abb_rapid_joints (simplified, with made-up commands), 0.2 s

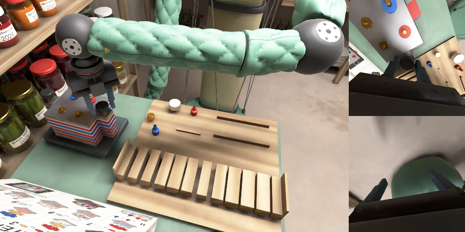R joints 23 -4 126 27 105 47 9, 267 -297 198, -36 34 -87, -87 -46 18, 110. L joints 68 7 -77 82 66 -96 121, 777 -193 990, 0 0 -100, -77 64 0, 43. Torso joints 818. Base. Camera 1115 158 1441, -62 -25 -74, -37 93 -1
T_ROB_R: MoveAbsJ [22.9,-3.6,125.7,27.2,104.8,47.3,8.8], v10, fine, tool0;
T_ROB_R: g_MoveTo 110.0;
T_ROB_L: MoveAbsJ [67.6,6.7,-77.3,81.5,66.1,-95.5,121.2], v10, fine, tool0;
T_ROB_L: g_MoveTo 43.4;
Set_torso [817.7];
Set_base [0.0,0.0,0.0];

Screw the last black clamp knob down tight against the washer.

T_ROB_L: MoveAbsJ [67.0,6.5,-76.5,81.4,65.4,-96.3,127.2], v20, fine, tool0;
T_ROB_L: g_MoveTo 42.8;
